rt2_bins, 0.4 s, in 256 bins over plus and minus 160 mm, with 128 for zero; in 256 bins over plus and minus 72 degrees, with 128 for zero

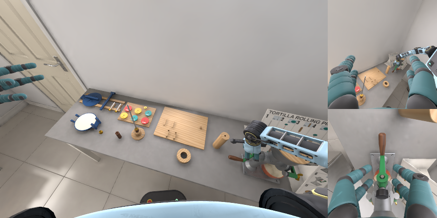R 312 -477 960, -13 -35 -93, 94 -34 0, 44, tips 18 -30 131, 19 30 132, -19 30 131, -19 -30 131. L 412 346 1411, 34 -94 -7, -90 -34 26, 112, tips 19 66 131, 19 -66 131, -19 -66 131, -19 66 131. Base. Camera 127 -5 1624, 61 -4 -79, -7 -100 0

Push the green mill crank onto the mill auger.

0 97 148 170 128 128 128 154 128 128 128 128 128 128 128 128 128 128 128 128 128 128 128 128 128 128 0 128 128 128 128 128 128 128 128 128 128 128 128 128 128 128
